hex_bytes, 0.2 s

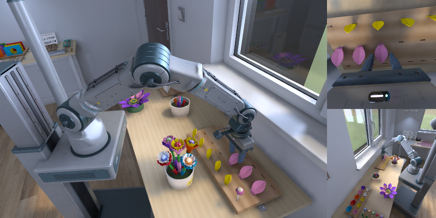R 239 653 545, 4 100 1, -33 0 94, 45. Base. Camera 704, -5 59 81, 100 9 0

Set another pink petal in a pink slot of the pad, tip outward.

80180185C800800800966800800800
